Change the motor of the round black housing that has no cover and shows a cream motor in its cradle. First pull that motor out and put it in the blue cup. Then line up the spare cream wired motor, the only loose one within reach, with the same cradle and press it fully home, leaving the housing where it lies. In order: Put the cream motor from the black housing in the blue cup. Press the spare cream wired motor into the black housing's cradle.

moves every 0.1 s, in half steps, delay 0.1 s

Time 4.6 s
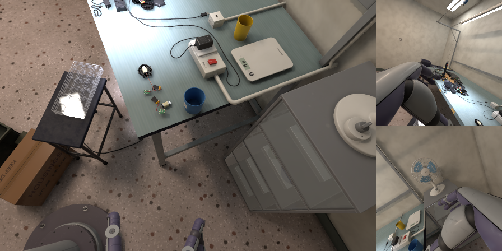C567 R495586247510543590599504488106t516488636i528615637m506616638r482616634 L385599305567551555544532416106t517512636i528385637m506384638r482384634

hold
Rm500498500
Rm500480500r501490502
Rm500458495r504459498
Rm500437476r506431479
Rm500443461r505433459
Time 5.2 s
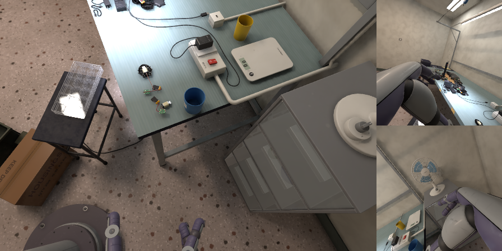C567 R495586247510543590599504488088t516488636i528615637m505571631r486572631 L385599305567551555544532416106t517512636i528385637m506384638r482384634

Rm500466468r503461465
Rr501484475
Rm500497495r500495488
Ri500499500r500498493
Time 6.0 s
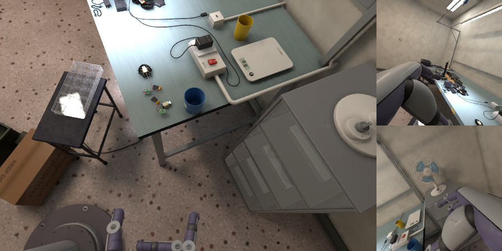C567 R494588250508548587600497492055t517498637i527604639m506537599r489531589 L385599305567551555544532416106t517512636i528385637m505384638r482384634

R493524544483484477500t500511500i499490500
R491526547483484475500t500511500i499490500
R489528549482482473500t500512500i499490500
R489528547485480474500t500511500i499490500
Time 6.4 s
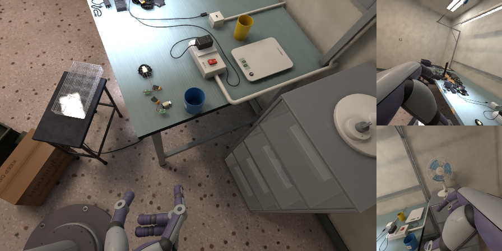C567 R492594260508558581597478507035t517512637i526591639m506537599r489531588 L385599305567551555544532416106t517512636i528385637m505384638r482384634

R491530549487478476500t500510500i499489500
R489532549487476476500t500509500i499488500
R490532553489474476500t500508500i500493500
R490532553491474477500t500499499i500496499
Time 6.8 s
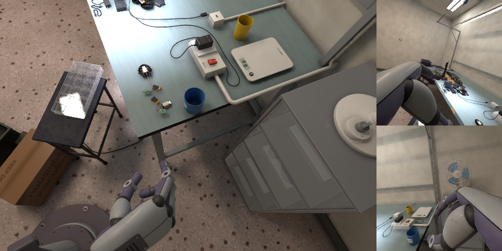C567 R490601271505565576589462527016t517524637i525577639m506537599r489531588 L385599305567551555544532416106t517512636i528385637m506384638r482384634

R491536555492472481500t500504499i499492498m500499497r500499497
R491536557493470483500t500499500i500499500m500500499r500500499
R491538557493468485500t500504500i500497500m500500499
R491538557495468487500t500507499i499495499m500498496r500499496
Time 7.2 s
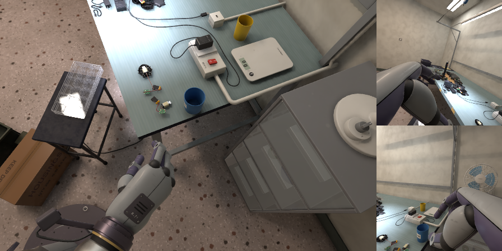C567 R487609284497570572574453549013t517525637i524573638m505536597r489530587 L385599305567551555544532416106t517512636i528385637m505384638r482384634

R491536557496468489500t500501500i500501500m500500501r500500501
R493534556496466491500t500499501i501504501
R493536556495466493500r500501503
R494534554495466495500t500499500
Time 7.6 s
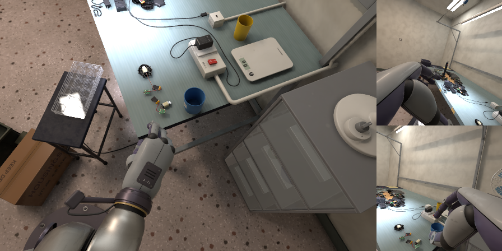C567 R485618296484573566555451568012t517527637i525575638m506536598r489530588 L385599305567551555544532416106t517512636i528385637m505384638r482384634

R494530552493466497500i500501500
R496530550489466496500
R495528548486468493500
R495526548486472491500
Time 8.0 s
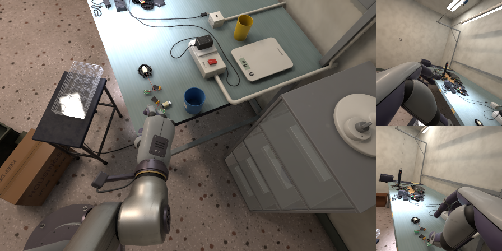C567 R482625307471580553533456584013t517527637i525575638m506536598r489531588 L385599305567551555544532416106t517512636i528385637m505384638r482384634

R495526548485474487500
R493526548484474483500
R493524546484476479500
R493522544485480476500
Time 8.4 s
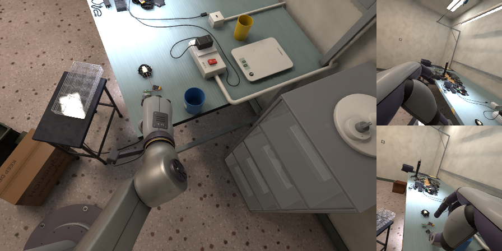C567 R480631317473589536510465593013t517526637i525575638m506536598r489531588 L385599305567551555544532416106t517512636i528385637m506384638r482384634

R491522545487484474500
R490524543488486472500
R490524541488486470500
R488522541490488469500
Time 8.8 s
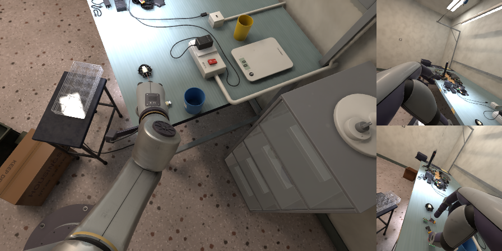C567 R479637326489596524493475597013t517526637i525575638m505536598r489531588 L385599305567551555544532416106t517512636i528385637m506384638r482384634

R487522539494490469500
R487522537496492468500
R489522537497492466500
R489522537498492468500
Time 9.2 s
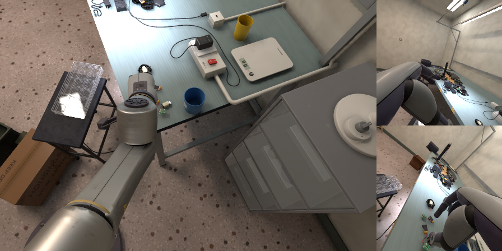C567 R477642334512597520481483597013t517526637i525575638m506536598r489531588 L385599305567551555544532416106t517512636i528385637m506384638r482384634

R489522535500494467500
R489522535500494467500
R487522537502492467500
R487524535502492469500
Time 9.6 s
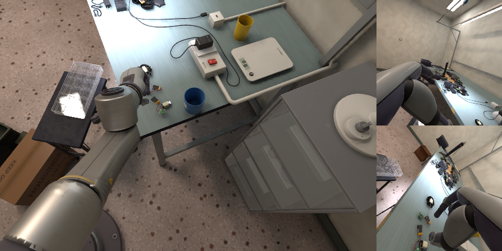C567 R475648342534592520472489595013t517526637i525575638m506536598r489531588 L385599305567551555544532416106t517512636i528385637m506384638r482384634

R487522535502492469500
R489522539502494469500
R486526544502498471500
R484530552504502471500
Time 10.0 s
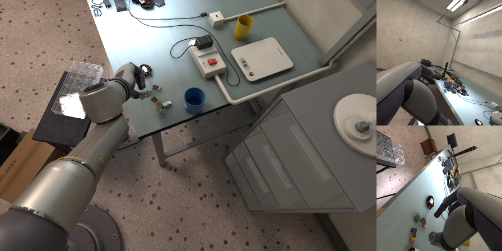C567 R473652351553581523467495594013t517526637i525575638m505536598r489531588 L385599305567551555544532416106t517512636i528385637m506384638r482384634

R482530563509504474500
R482532575516508476500
R480532584519508482500
R478530586520504488500
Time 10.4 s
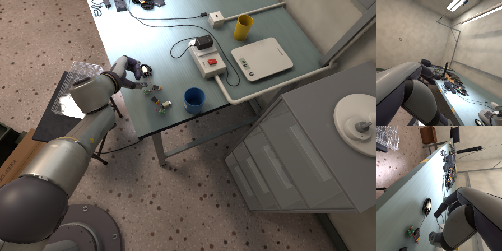C567 R470659367568569527471491595013t517526637i525575638m505536598r489531588 L385599305567551555544532416106t517512636i528385637m506384638r482384634

R482524575521502492500
R489518555517502495500
R492510532511502496500
R496504513
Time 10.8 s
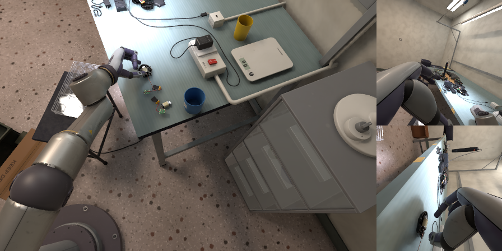C567 R467663379571562533472482594013t517526637i525576638m506536598r489531588 L385599305567551555544532416106t517512636i528385637m506384638r482384634

R501500504
hold
Ri500499500
R509506502498498500500t500502500i500497499
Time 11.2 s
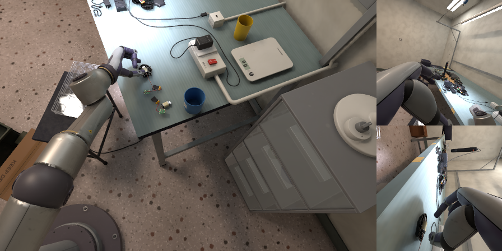C567 R467663380572561533472482594013t517526637i525575638m506536598r489531588 L385599305567551555544532416106t517512636i528385637m506384638r482384634

R522512506496494499500t500506499i499493498m500499498r500499498
R524518506495492497500t500501500i500499500m500500501r500501500
R515522503498494498500t500503500i500497500m500500499r500500499
R509520502t500498501i500503501m500501501r500500501
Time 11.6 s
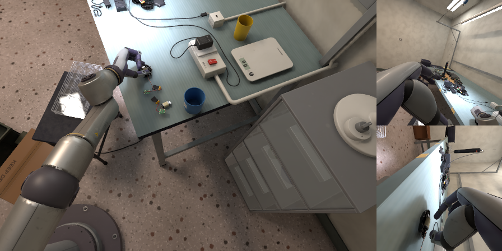C567 R471666381571562535467485593008t517530636i524571638m505536598r489531587 L385599305567551555544532416106t517512636i528385637m505384638r482384634

R502514502t500503500i500498500m500500499r500499500
R500506502t500499500i500502500m500500501r500500501
hold
hold
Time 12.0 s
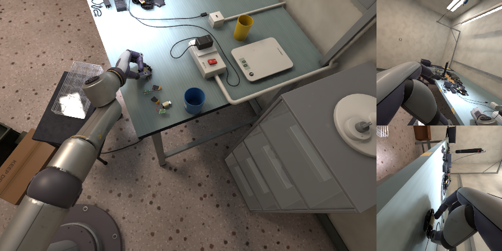C567 R472668381571562535467484593008t516530636i524573638m505536598r489530588 L385599305567551555544532416106t517512636i528385637m506384638r482384634

hold
Ri500501500
Rt501504500i500497500
R500502498
hold
Rt501500500i500499500
Rt501504499i500495499m500499498r500499498
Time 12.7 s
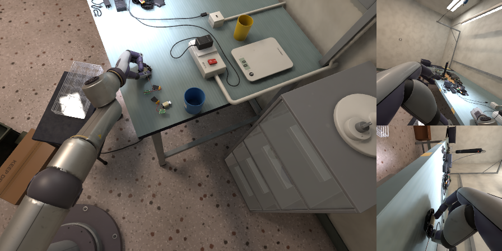C567 R471668381571561535467484593006t516532637i524572638m506536599r489531588 L385599305567551555544532416106t517512636i528385637m506384638r482384634

Rt501507498i499493498m500498495r500498495
Rm500498495
R500500500i499493498m500498495r500499495
Rt501503500i499495499m500498495r500499495
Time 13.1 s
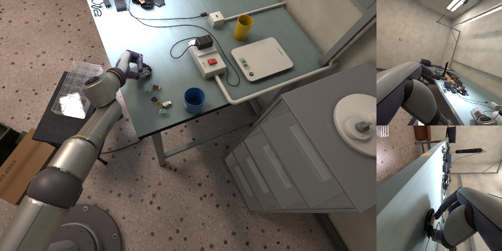C567 R471668381571562535467484593002t515534636i524570638m506534593r489529583 L385599305567551555544532416106t517512636i528385637m506384638r482384634

Rt502501500i500497499m500498495r500499495
Rm500499496r500500496
Rt502503499m500500497
Ri500497499
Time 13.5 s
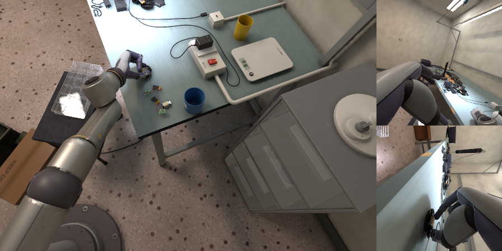C567 R471668381571562535467484593002t515533636i524570637m505533588r489528578 L385599305567551555544532416106t517512636i528385637m506384638r482384634

Rm500500498r500500499
R500500500t502503500i500496499r500500499
R500498500r500500498
Rm500500499
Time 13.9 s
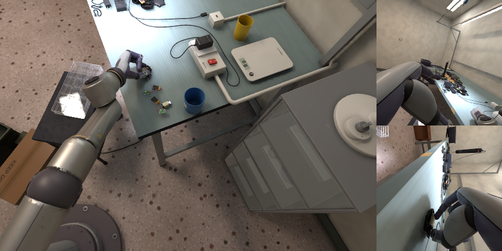C567 R471668381571562535467485593001t516533636i524570637m505533586r489528576 L385599305567551555544532416106t517512636i528385637m506384638r482384634

R500498500t502504499m500500498
R500496500r500500499
R500496500t501501500i500499500m500500501r500500501
R500494500
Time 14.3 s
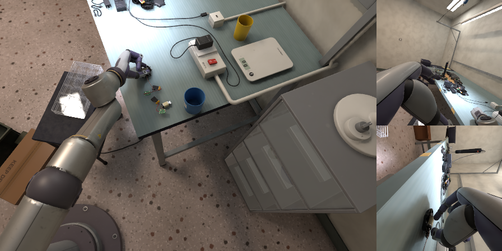C567 R471667381571562535467485593000t516536636i524567637m505533585r489528575 L385599305567551555544532416106t517512636i528385637m505384638r482384634

R502492500m500500503r500500502
R502488502t500501500i500499500r500500502
R500486502i500498500
R498482500t500500501i500501501m500504511r500502511
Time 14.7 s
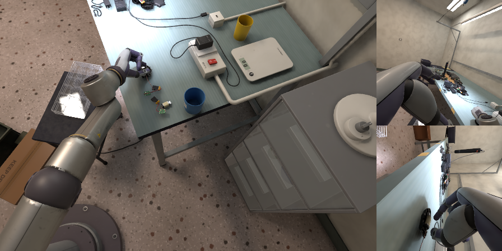C567 R472665381571562535467484593000t517536636i524567637m505533587r489528578 L385599305567551555544532416106t517512636i528385637m505384638r482384634

R500482500t500502501i500499501m500504511
R500484500t500503501i500498501r500502508
R500488500t500505500i500496500
Rt500506500i500495500
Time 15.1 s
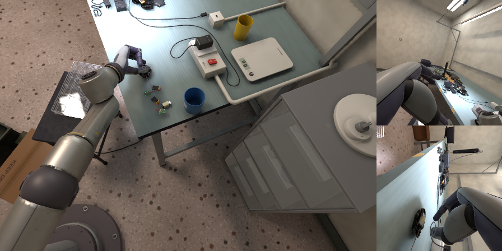C567 R471661381571562535467484593000t517538637i524565638m506536597r489530588 L385599305567551555544532416106t517512636i528385637m505384638r482384634

R502498500t500506500i500495500
Rt499507499i499495500
R500500500t499507499i500496500
Rt498499500i500506502
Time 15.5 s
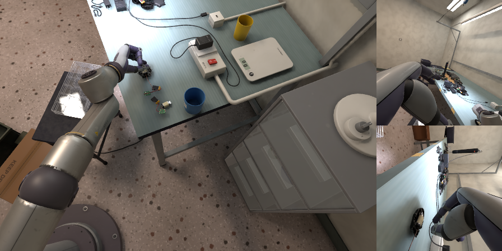C567 R472661381571562535467484593000t518542638i523559638m506537598r489531588 L385599305567551555544532416106t517512636i528385637m506384638r482384634

Rt498481503i502525504
Rt498464502i503536503
Rt498461500i503537499
Rt501468497i503531495
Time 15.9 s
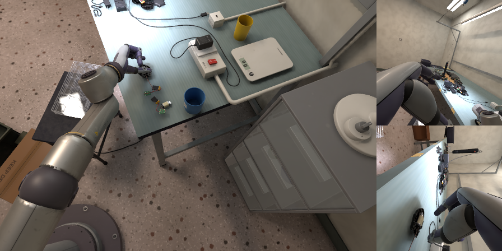C567 R471661381571562535467484593039t516510640i526595642m506537598r489531588 L385599305567551555544532416106t517512636i528385637m505384638r482384634

Rt501477495
hold
hold
hold
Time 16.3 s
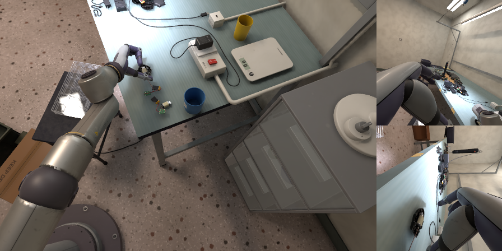C567 R471661381571562535467484593070t517488636i528613638m505537598r489531588 L385599305567551555544532416106t517512636i528385637m506384638r482384634

Ri500501500
hold
Rt500502501i500499500
Rt500512502i500494501
R500500500500502502500t500517501i499489500
R500500500499502504500i499487500
